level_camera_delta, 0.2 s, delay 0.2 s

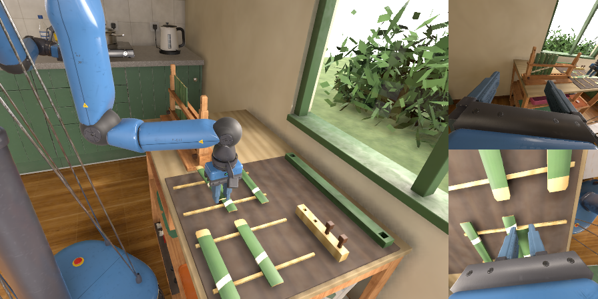R 28 515 586, 0 100 8, -91 3 -41, 24. L -646 295 1277, 98 14 11, 11 0 -99, 94. Base. Camera 589, 4 52 86, 100 -7 0

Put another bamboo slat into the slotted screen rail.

R532434542478486480476 L500500500 B500500500
